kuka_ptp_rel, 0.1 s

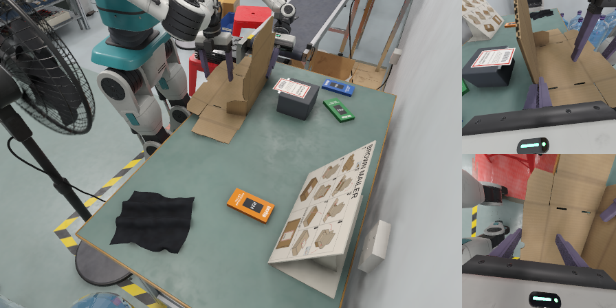R joints 68 7 -109 105 56 -79 21, 308 22 759, 12 -1 -99, 99 -7 12, 91. L joints 46 34 -69 60 122 -61 -98, 482 86 763, -7 -82 -57, -100 8 1, 2. Torso joints 393. Base. Camera 664 -867 1390, -21 62 -75, 95 33 0

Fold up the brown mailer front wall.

R: PTP_REL {A1 0.93, A2 0.00, A3 0.10, A4 0.54, A5 0.37, A6 -0.30, A7 0.34}
R: GRIP(90.0)
L: PTP_REL {A1 -0.03, A2 -0.04, A3 0.02, A4 -0.09, A5 0.01, A6 -0.01, A7 -0.08}
L: GRIP(0.2)
